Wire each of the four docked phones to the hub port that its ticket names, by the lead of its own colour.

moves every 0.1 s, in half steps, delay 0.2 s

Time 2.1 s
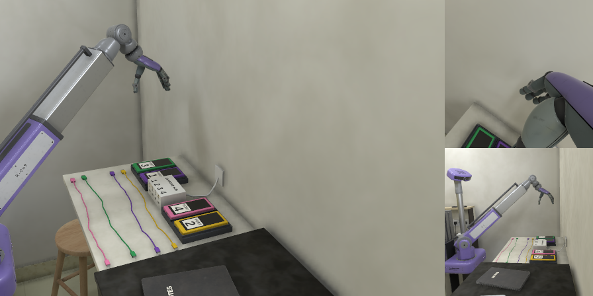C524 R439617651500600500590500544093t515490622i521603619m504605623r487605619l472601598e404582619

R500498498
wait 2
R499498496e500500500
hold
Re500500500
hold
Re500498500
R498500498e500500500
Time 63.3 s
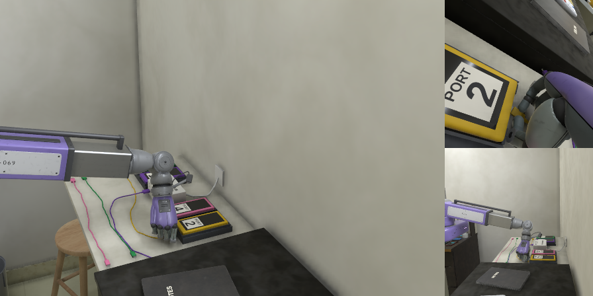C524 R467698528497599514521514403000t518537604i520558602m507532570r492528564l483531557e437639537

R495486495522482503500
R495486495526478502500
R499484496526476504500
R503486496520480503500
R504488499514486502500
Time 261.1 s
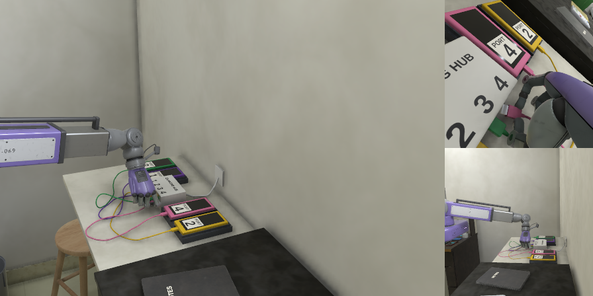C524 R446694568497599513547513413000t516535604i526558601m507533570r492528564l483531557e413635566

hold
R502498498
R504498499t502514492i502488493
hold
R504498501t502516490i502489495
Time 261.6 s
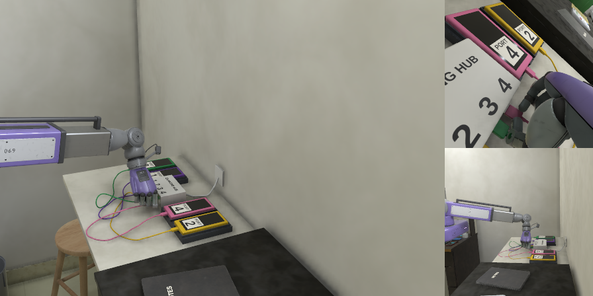C524 R447694568497599512548512413000t518535606i519558601m507533570r492528564l483531557e414636567

R504500501t502516489i497492497
R504500501t502510494i499495500m500500499
Rt500495503i499502504m500504516r499503514l499501514
Rt500498503i499500503
Rt501501502i500500502
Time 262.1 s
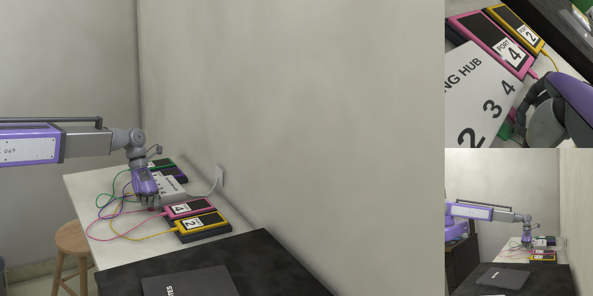C524 R448694569497599512548512413000t517543602i520553600m507533570r492528564l483531557e415636568

Rt501503500
R495492495500502498500t501503497i501497498m500500501r500500499l500500501
R487484490501504496500t501506495i501493496m500499497r500499497l501500498
R480482487502510490500t501504496i501496497m500499497
R478486484504518485500t501498500i499504501m500500499r500500499l501500500
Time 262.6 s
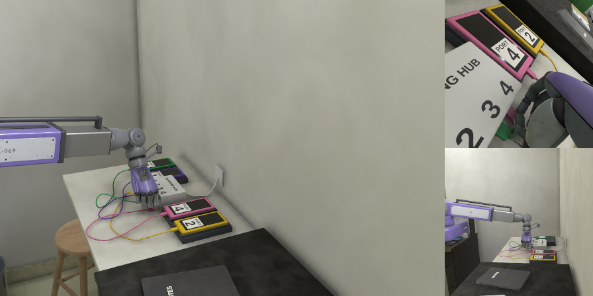C524 R447693568498599512547512413000t517542604i520553602m507536586r491531578l482532570e415635568

R477490482503524480500t500492502i498510503m500501503r500500501l500501502
R475492480503528478500t500491501i498511503r500501502
R478492482501524480500
R484494487501518484500t500496499i499504501l500500501
R491496493502510490500
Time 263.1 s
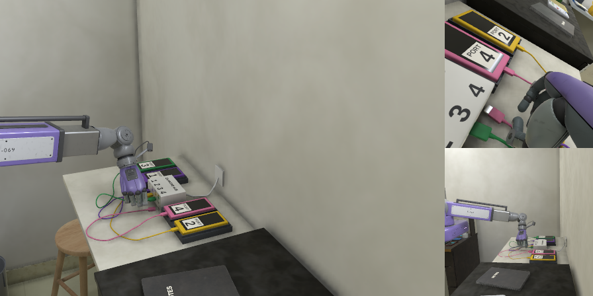C524 R442690564515598514532508406000t517534605i519561604m507536586r492531578l482532570e406634565

hold
hold
R490500496497496506500
R479502495496490512500
R465504492493484519500
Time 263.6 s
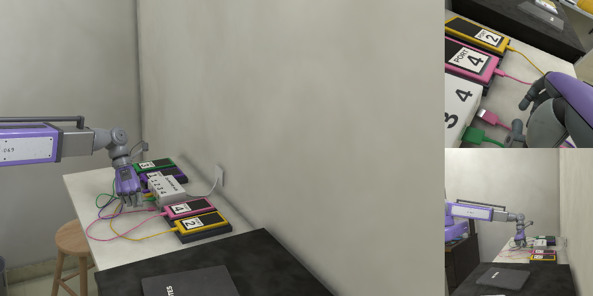C524 R440690563522597513527507404003t517532604i518563605m507537587r492532578l482532570e402635564

R455506491492480525500
R459510493492482523500
R466516495493486517500
R480526497496490510500
R492532497
